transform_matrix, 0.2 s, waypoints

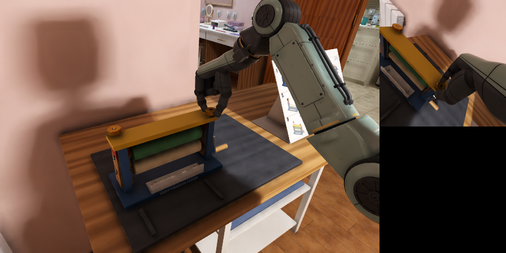R 656 26 198, 0 0 -100, 97 25 0, 12, tips 20 34 149, 21 77 150, 8 54 75, -13 52 68. Base. Camera 219 388 474, 71 -48 -51, -55 -84 2
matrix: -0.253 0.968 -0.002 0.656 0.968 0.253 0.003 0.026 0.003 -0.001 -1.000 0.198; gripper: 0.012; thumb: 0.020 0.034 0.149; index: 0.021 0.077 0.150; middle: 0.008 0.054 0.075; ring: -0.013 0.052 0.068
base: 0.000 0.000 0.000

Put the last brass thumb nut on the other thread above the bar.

matrix: -0.252 0.968 -0.002 0.656 0.968 0.252 0.003 0.026 0.003 -0.001 -1.000 0.197; gripper: 0.016; thumb: 0.020 0.029 0.149; index: 0.022 0.082 0.150; middle: 0.008 0.054 0.078; ring: -0.013 0.051 0.071
